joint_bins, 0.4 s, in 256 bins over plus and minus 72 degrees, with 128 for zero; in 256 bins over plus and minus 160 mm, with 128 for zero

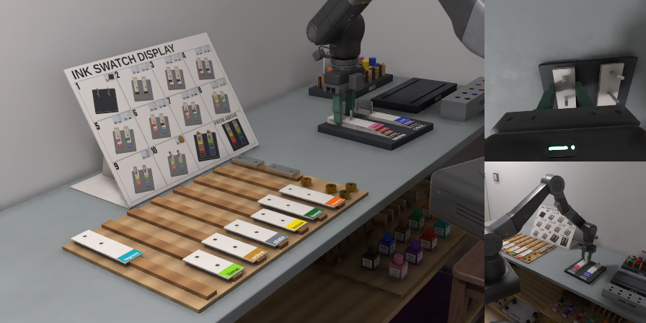R joints -1 62 68 0 50 -16, 663 -54 40, 0 0 -100, 30 -96 0, 39. Torso joints 466. Base. Camera -626 911 566, 82 -43 -37, -48 -88 -4

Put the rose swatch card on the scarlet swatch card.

128 128 127 128 129 128 125 128 128 128 128
